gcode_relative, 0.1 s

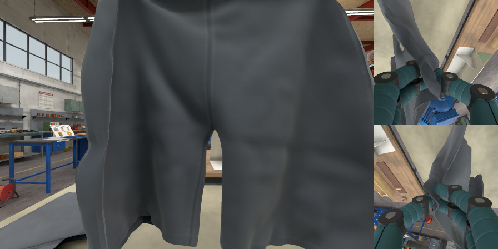R 414 -230 557, 38 31 -87, -91 27 -31, 0, tips 0 -7 147, 12 6 148, -12 5 147. L 422 85 555, 43 -24 -87, 89 22 39, 0, tips 0 2 141, 12 -8 145, -12 -8 145. Base. Head 0 0. Camera 198 0 312, 100 0 0, 0 -100 0

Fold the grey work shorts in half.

T1 G91 G1 X-1.6 Y1.2 Z-0.6 A-0.6 B0.0 C1.1 S0.0
T2 G91 G1 X-1.8 Y1.2 Z-0.3 A0.4 B0.0 C-1.1 S0.3
